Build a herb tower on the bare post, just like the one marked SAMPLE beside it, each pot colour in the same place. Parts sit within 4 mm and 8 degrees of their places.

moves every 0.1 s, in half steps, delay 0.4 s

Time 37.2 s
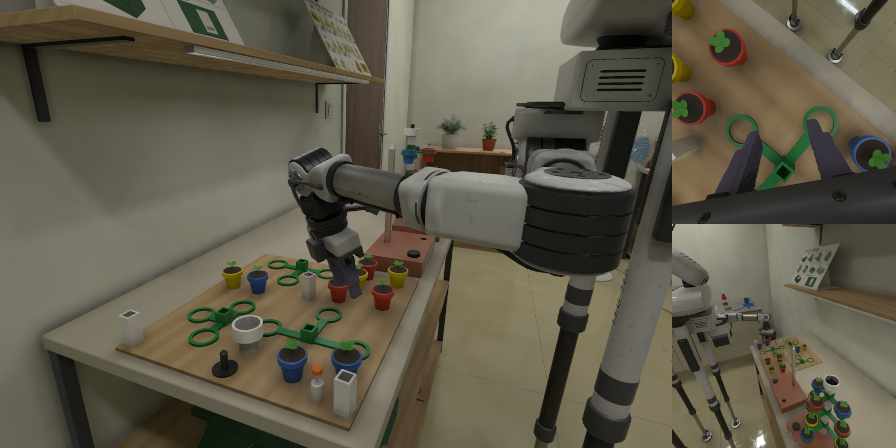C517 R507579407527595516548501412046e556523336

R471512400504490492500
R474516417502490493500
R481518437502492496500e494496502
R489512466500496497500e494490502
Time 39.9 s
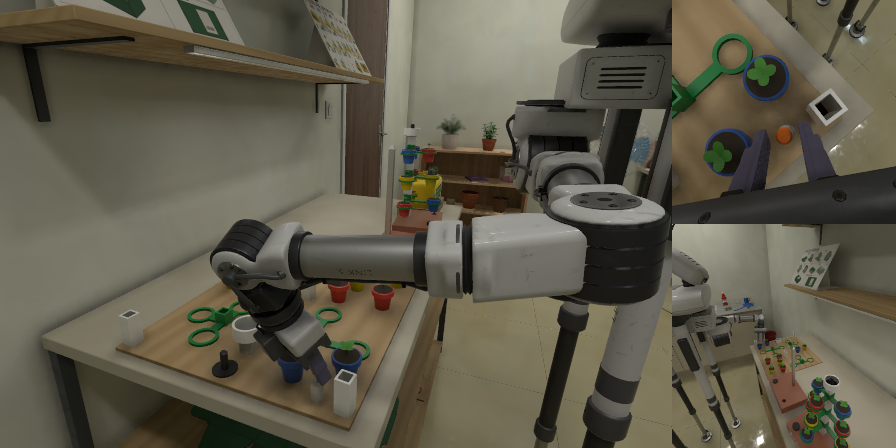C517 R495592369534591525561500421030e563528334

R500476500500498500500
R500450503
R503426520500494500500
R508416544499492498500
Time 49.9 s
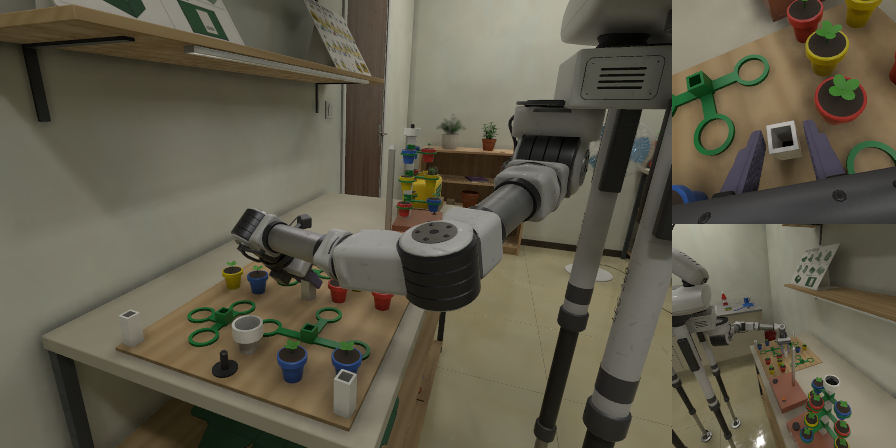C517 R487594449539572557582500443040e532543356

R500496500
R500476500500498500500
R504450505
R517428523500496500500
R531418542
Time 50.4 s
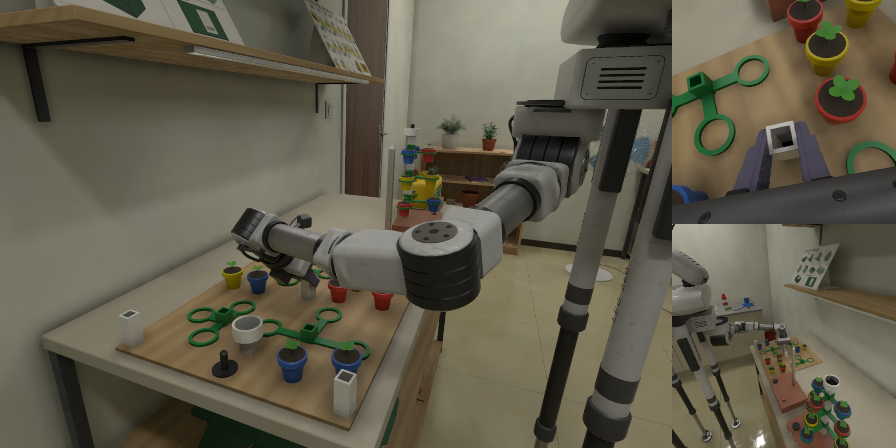C517 R487594449539572557582500443025e532543356

R542416554500496500500
R546418558500496500500
R549420563502496499500e486458508
R549422566502496499500e482456513
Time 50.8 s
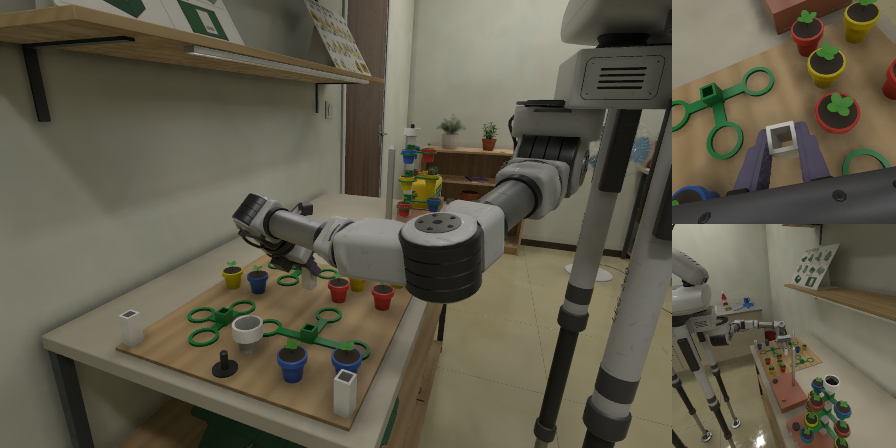C517 R489585450538572558583500445025e532539355

R550422565502496499500e480452517
R550422565502496499500
R550424565500496500500
R550424565500496500500
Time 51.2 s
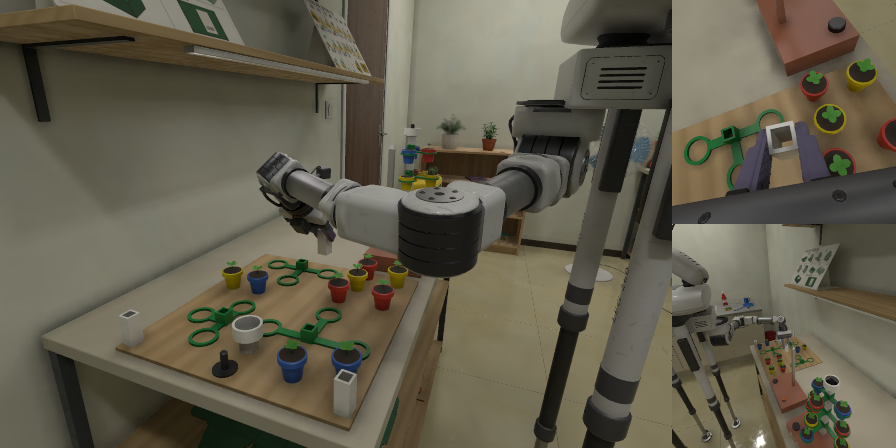C517 R498569462537572558585500447025e530531355

R550424565502494499500
R549422563502494499500
R546420563502494499500
R546420563500492500500
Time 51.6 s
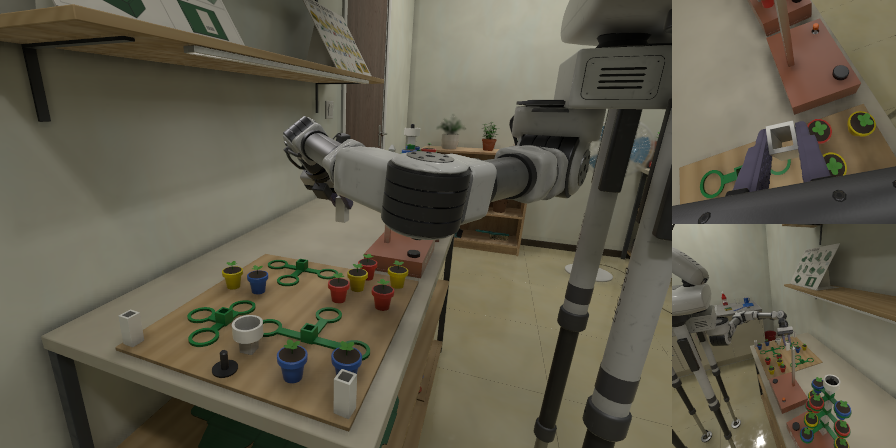C517 R508553475535572559586499449025e526521359

R546420563500492500500
R547418560501492502500
R546420563503494500500
R549424563502494499500e496428552
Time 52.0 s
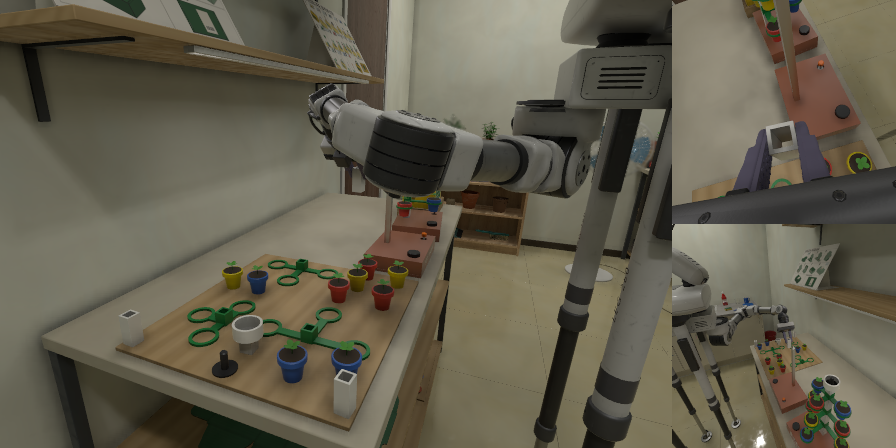C517 R518537488533572561588499453025e522510366

R552434571502494499500e489444563
R555446571500494500500e484462569
R549472563500494500500e479488565
R537492550e481500551
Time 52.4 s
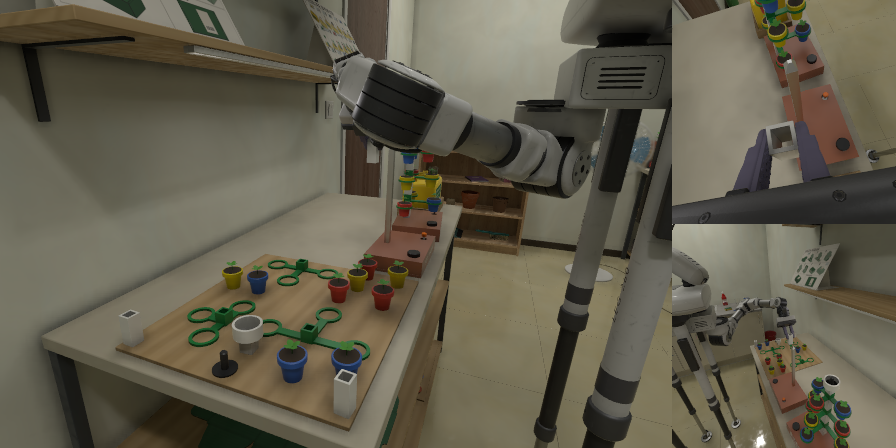C517 R528521501529572562591500458025e519496375

R521502529e486508528
hold
hold
hold
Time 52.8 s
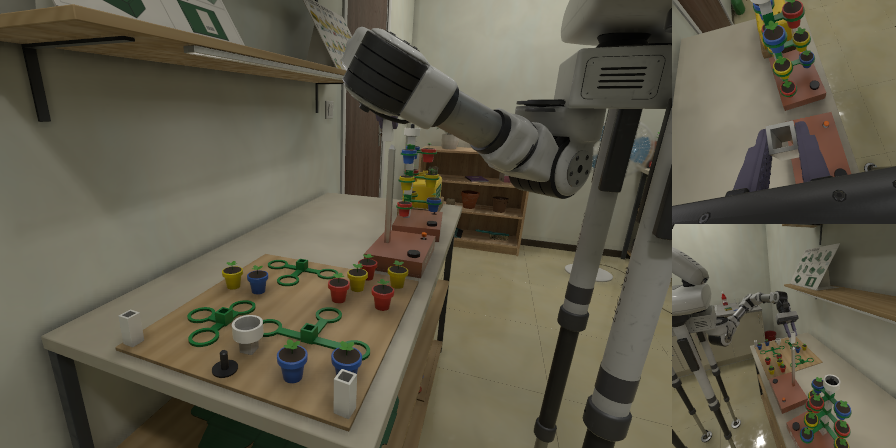C517 R539510514527573563592499461025e517487389

R500516500
R502532499502500499500
R502540499
R502544499
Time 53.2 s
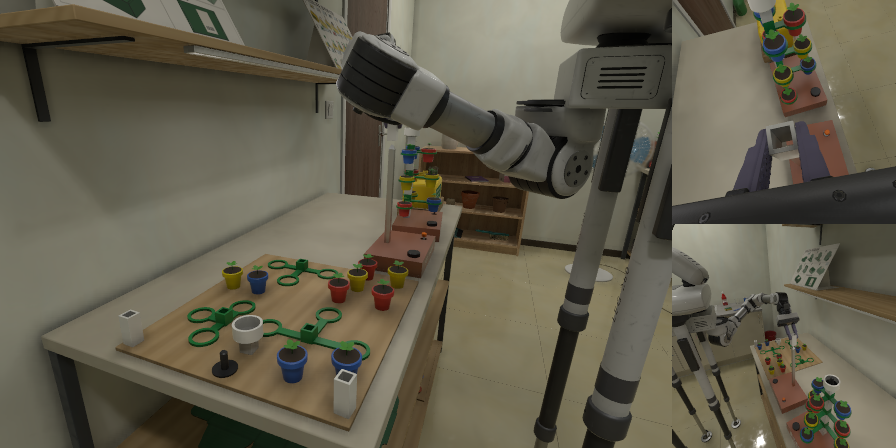C517 R541511518527572564593499462025e515488393

R500560500
R500580500
R499598498
R500606500
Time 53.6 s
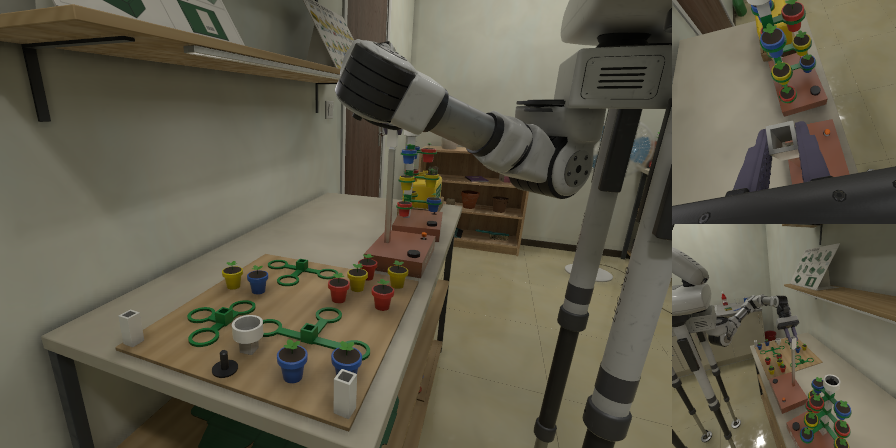C517 R542516518527572564592499462025e514490392

R500610500
R500612500
R499612498
R499612498
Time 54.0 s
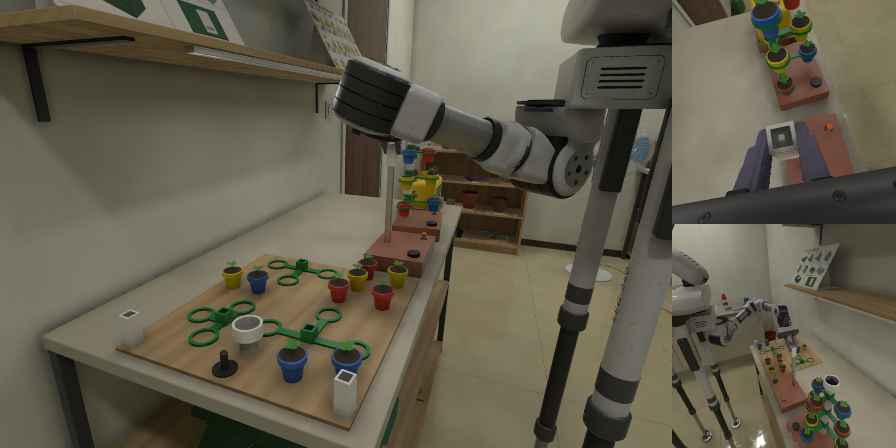C517 R541531518527572564592499462025e513495391

R500610500
R500610500
R499600498
R499586498
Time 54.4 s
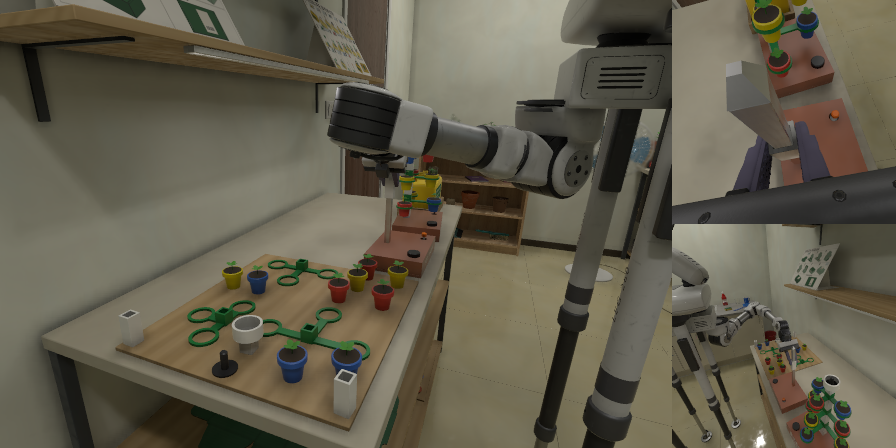C517 R541556518527571565592499462025e510505392

R502562499
R502540499
R500518500
R500506500
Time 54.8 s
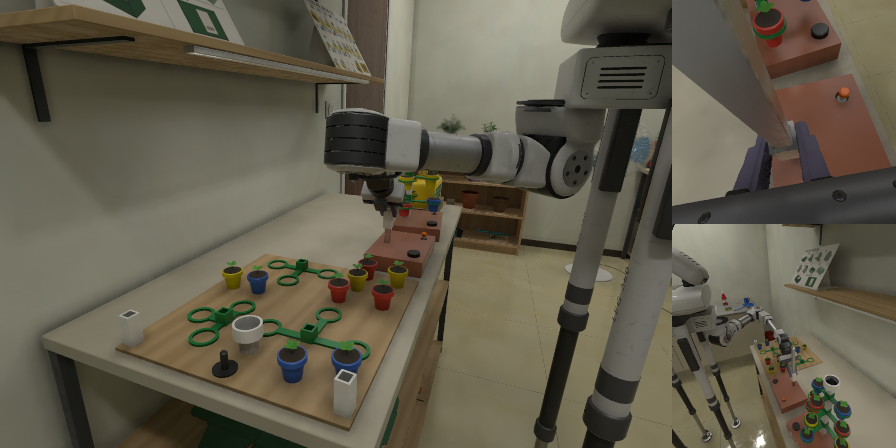C517 R541575518527571565593499462025e508512394

hold
hold
R500500500498500501516
hold
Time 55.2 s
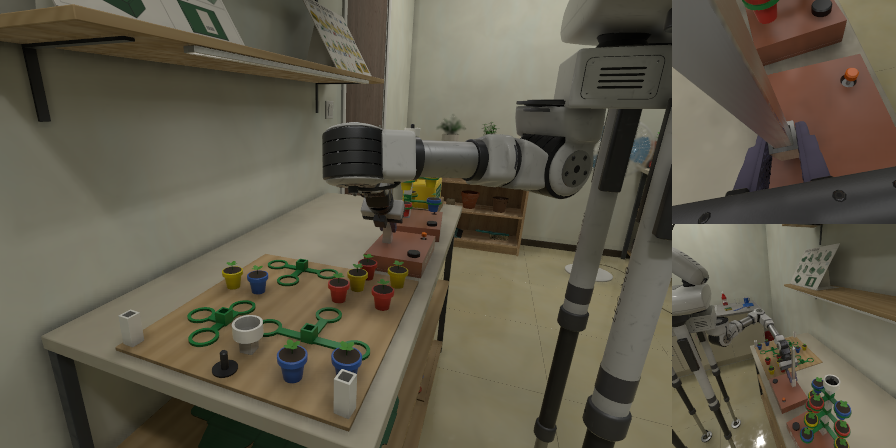C517 R541585518527571565593499462025e508516395

hold
hold
hold
hold
R496490491
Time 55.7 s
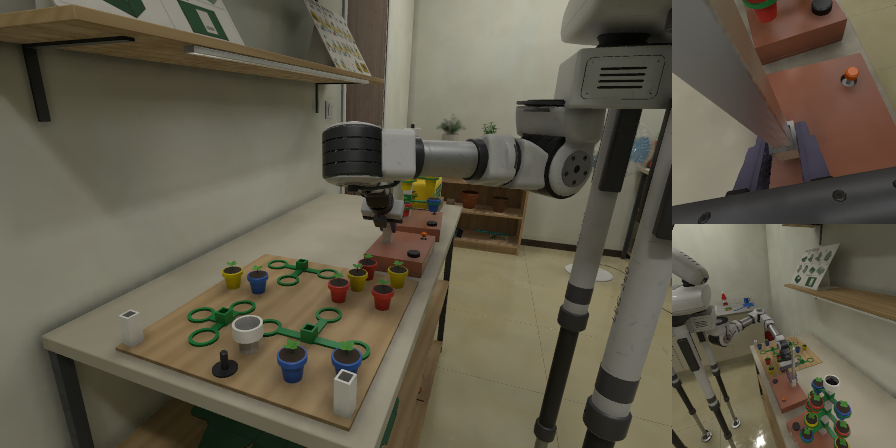C517 R541585518527572564593499462031e507516396

R488470474502498499500
R468454457502490499500
R441448444500476500500
R417454442500466500500
R404462444500464500500
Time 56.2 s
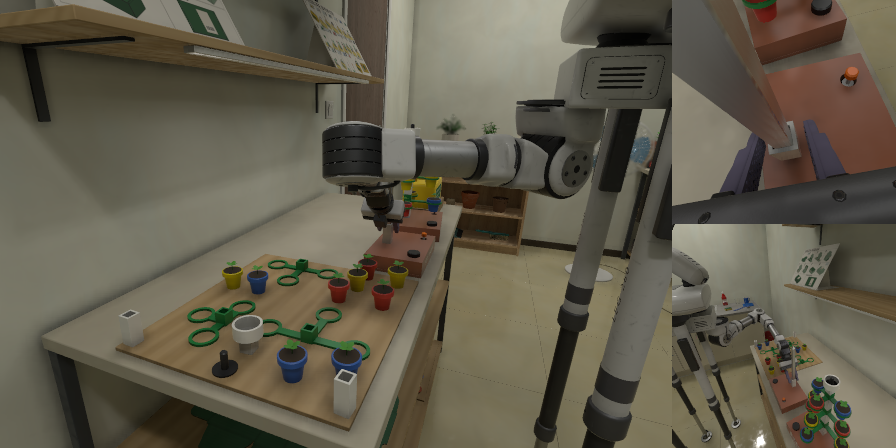C517 R541584518527572564593499462041e508515395

R395470446500462500500
R392474445500462500500
R397478444500460500500
R404482444500460500500
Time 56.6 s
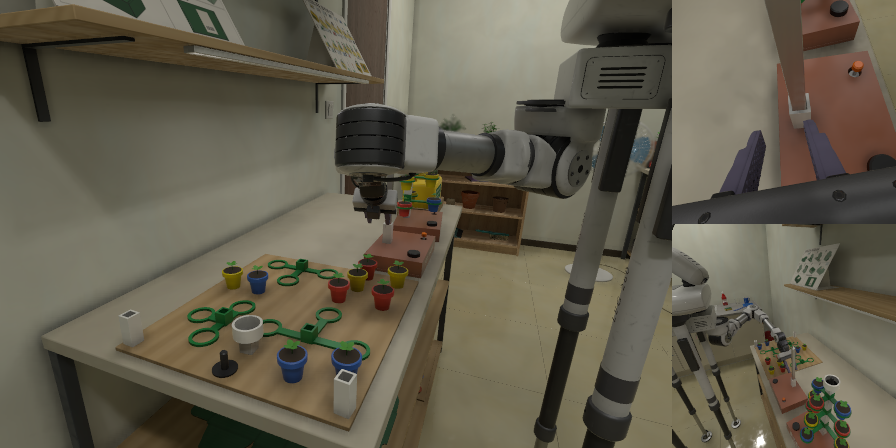C517 R531575507517571568597499476041e514508381

R411486444500460500500e533460471
R420490442500460500500
R433496440498460501500
R444500437498460501500
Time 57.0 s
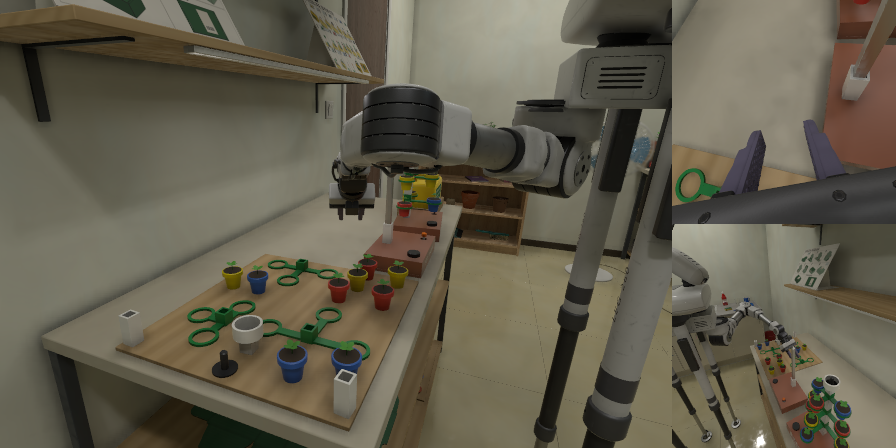C517 R509569496499571570600499502041e521503369

R453502433500460500500
R461506427500460500500
R469510418500460500500
R477516412500460500500
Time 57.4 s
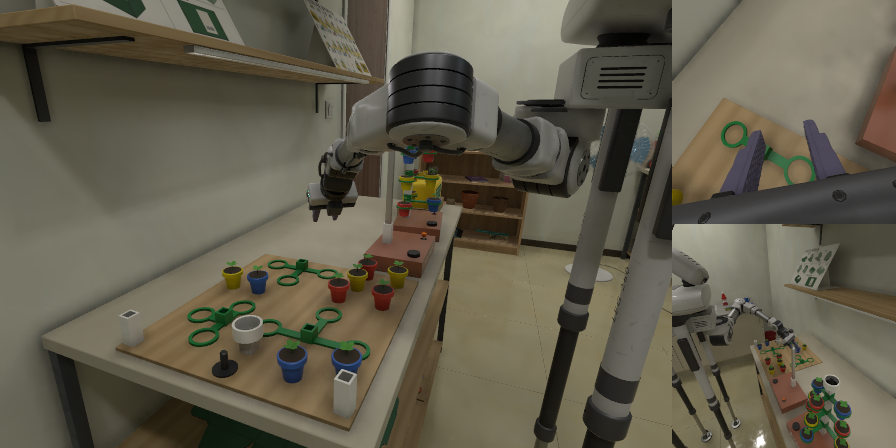C517 R493567485480572567595499530041e528496363

R485520402500460500500e556534441
R494524390500460500500e569532439
R502526384499464498500
R509528384499468498500
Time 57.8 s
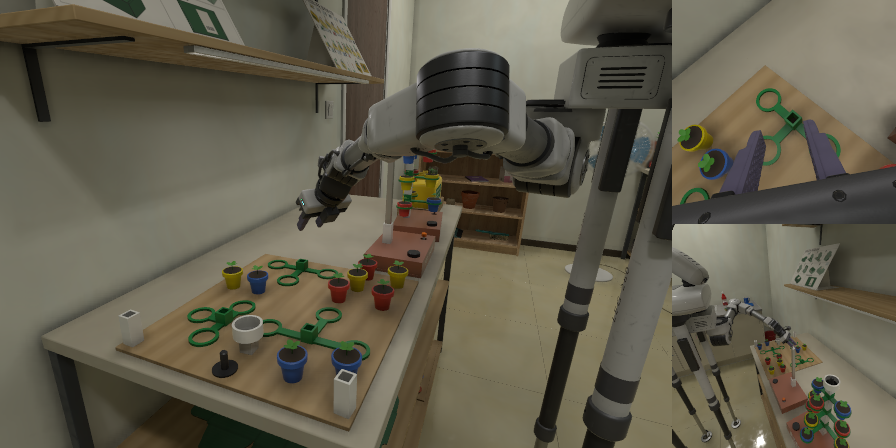C517 R485568470462572558583499555041e535498354

R512528384500470500500e592524449
R513530383500472500500
R517530385500476500500
R518528387499478498500
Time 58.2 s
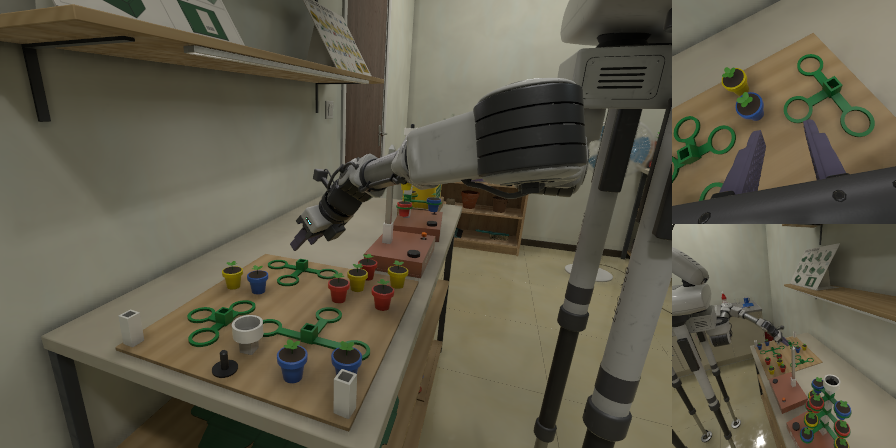C517 R483573448448572546565499576041e549505342

R517524398497480500500e588500477
R514520418500484500500e569500489
R510514446500490500500e545500494
R504508475500494500500e519502499
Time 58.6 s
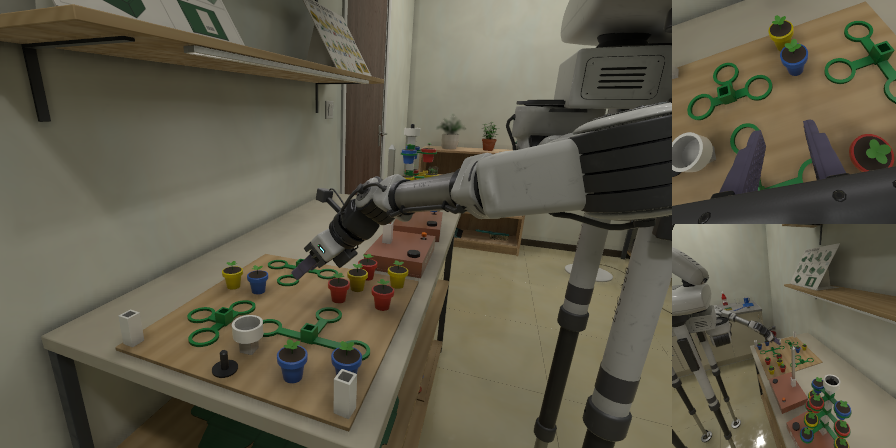C517 R486579425440572535549498587041e569509332

R501500494e503498500
Re498500501
hold
hold
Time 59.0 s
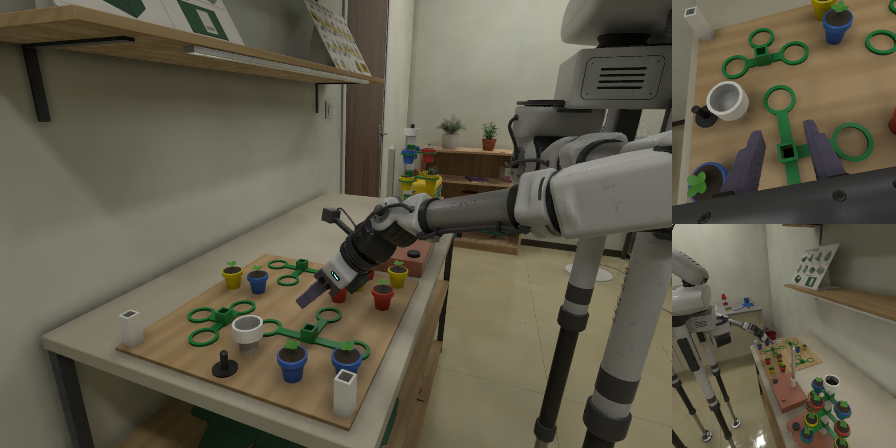C517 R488583408436572528539499592041e584510329

R498520501
R498540501
R498560501
R500568500
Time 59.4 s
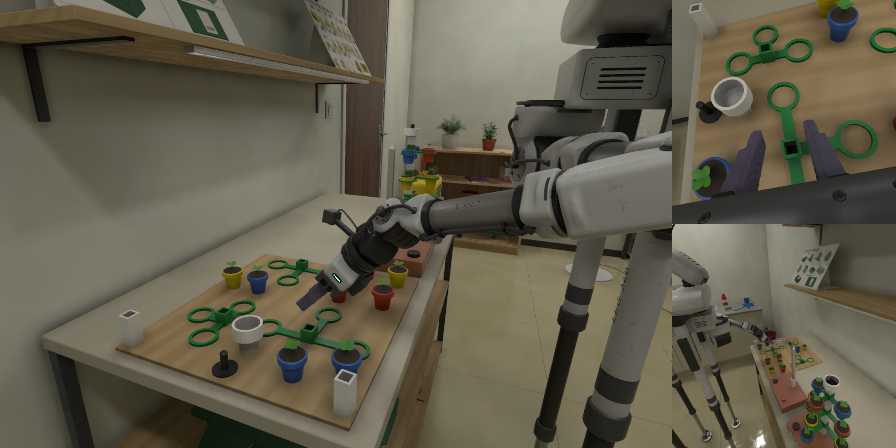C517 R489583407436572527538499593041e584510329

R502566499e498560501
R502552499
R500530500
hold
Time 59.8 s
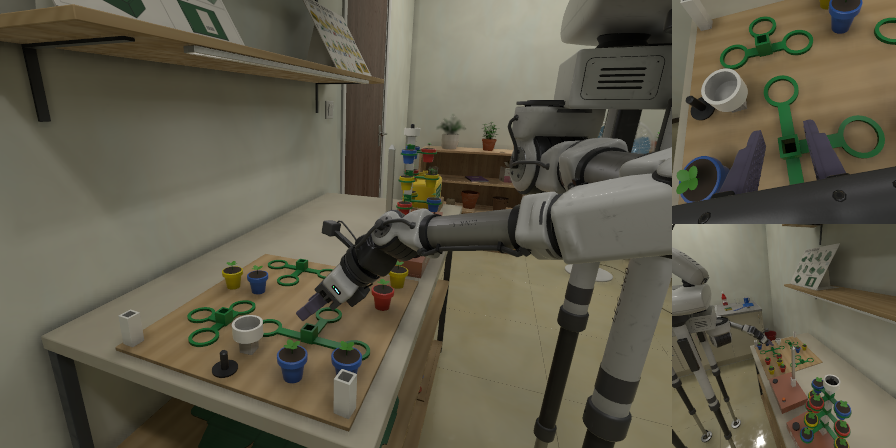C517 R488590407436572527538499592041e584518328

R500500500
hold
hold
hold
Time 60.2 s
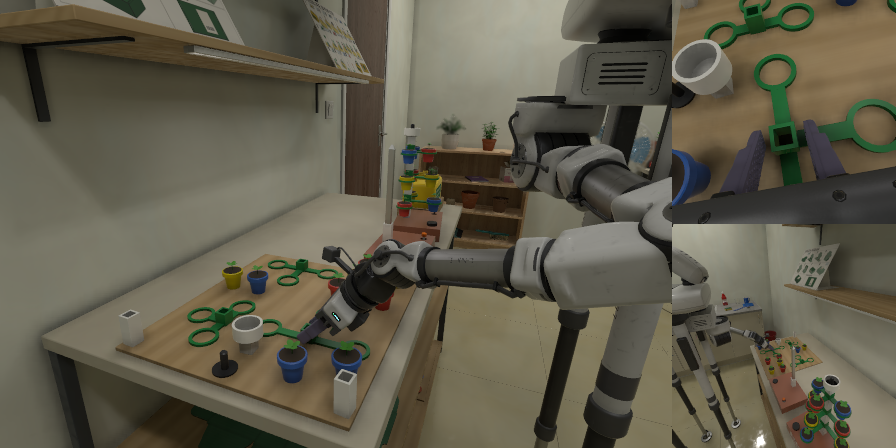C517 R488600407436572527538499592041e584528329

R500500500500500500479
hold
hold
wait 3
R500484500
